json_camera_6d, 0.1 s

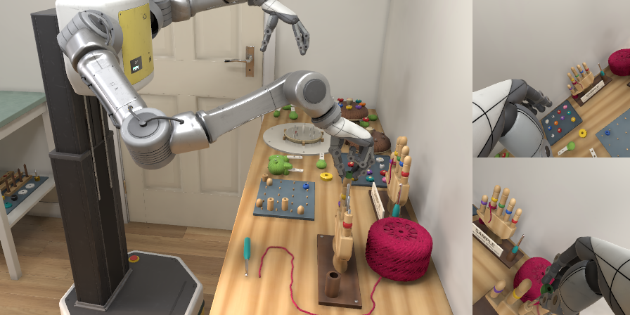R 259 32 1039, 3 90 44, 100 -4 3, 11, tips 16 37 134, 26 65 136, 7 64 135, -11 47 60. L 141 -328 1368, 0 90 43, -98 -10 20, 104, tips 9 10 133, 25 -112 135, 6 -113 135, -11 -113 131. Base. Camera 731, 0 -90 -43
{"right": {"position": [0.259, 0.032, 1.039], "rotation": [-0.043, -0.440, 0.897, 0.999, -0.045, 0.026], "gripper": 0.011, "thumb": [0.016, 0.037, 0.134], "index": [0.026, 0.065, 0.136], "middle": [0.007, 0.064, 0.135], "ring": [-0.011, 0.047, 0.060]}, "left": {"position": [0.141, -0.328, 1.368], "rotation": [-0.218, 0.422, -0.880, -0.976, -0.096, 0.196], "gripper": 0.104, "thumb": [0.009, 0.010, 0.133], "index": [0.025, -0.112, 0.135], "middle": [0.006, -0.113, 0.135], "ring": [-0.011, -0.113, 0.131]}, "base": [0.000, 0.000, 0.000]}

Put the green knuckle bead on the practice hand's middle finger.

{"right": {"position": [0.260, 0.039, 1.037], "rotation": [-0.025, -0.431, 0.902, 0.999, -0.041, 0.009], "gripper": 0.000, "thumb": [0.015, 0.051, 0.129], "index": [0.024, 0.058, 0.133], "middle": [0.006, 0.057, 0.132], "ring": [-0.011, 0.047, 0.060]}, "left": {"position": [0.141, -0.328, 1.368], "rotation": [-0.218, 0.422, -0.880, -0.976, -0.096, 0.196], "gripper": 0.104, "thumb": [0.009, 0.010, 0.133], "index": [0.025, -0.112, 0.135], "middle": [0.006, -0.113, 0.135], "ring": [-0.011, -0.113, 0.131]}, "base": [0.000, 0.000, 0.000]}
